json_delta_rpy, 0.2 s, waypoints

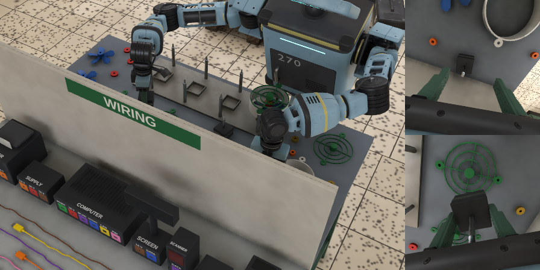R 475 -463 148, 0 -1 -100, 87 49 -1, 56. L 603 95 187, 7 2 -100, -15 99 1, 78. Base. Camera 1595 431 1445, -59 -34 -73, -51 86 1

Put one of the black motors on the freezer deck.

{"right": {"position": {"x": -49.6, "y": -19.5, "z": 19.0}, "rotation": {"roll": 0.5, "pitch": -0.1, "yaw": -6.0}, "grip": 0.40}, "left": {"position": {"x": 29.9, "y": -6.9, "z": -42.0}, "rotation": {"roll": -0.4, "pitch": -1.5, "yaw": 2.0}}, "base": {"forward": 0.0, "left": -0.1, "turn_left": 0.0}}
